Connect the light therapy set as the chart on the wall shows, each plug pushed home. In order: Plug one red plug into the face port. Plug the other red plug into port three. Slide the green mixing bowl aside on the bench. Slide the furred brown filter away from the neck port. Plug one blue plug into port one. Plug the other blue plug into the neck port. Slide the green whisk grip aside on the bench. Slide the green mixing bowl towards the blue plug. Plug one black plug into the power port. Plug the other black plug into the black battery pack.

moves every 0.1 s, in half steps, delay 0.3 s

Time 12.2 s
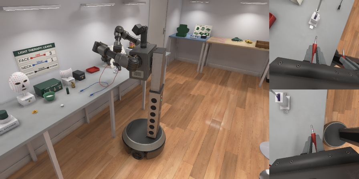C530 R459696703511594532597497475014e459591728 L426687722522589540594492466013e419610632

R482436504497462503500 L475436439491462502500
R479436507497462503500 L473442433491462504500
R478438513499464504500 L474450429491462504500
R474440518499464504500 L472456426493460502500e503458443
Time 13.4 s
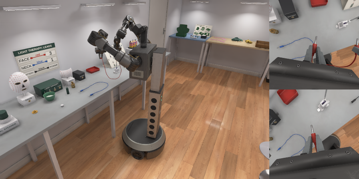C530 R446660710483595524587503549014e485566744 L410655684487595530590498544013e420584600

R470464548506464508500 L474470414502462507500e527468437
R470464548509464506500 L474472414504462507500e526474436
R468464549509464506500 L472472414504460507500e534468437
R467466547510466509500 L471474415506462508500e535474441
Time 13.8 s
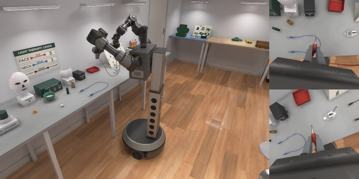C530 R439651721472594521569505572014e494565753 L403649665474593525571501570013e423577587

R468466547510466509500 L473472418506464508500e536474443
R474468543509470506500 L476474427506468508500e536476452
R481476532507478506500 L484478446504474507500
R488486520505486504500 L490488466503484505500
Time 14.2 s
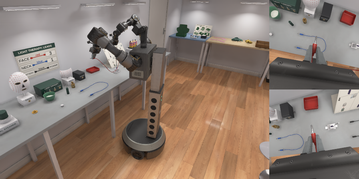C530 R433644731462591517549504587014e501566761 L397644647463591520550501587013e429572573

hold
L497500497
hold
hold
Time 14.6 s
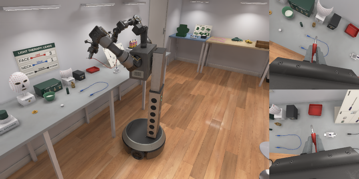C530 R429639738456588515534501594014e505567766 L394639636456588516533500594013e434569565

hold
hold
hold
hold
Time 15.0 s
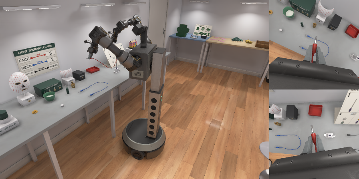C530 R428639738456588515533500594014e505567766 L393639635456588516533500595013e434569565

L502500501
hold
hold
hold
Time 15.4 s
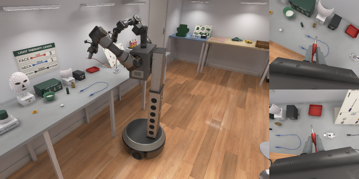C530 R428639738456588515533500594014e505567766 L393639635456588516533500595013e434569565

hold
B495500506
B486500517
B475499531
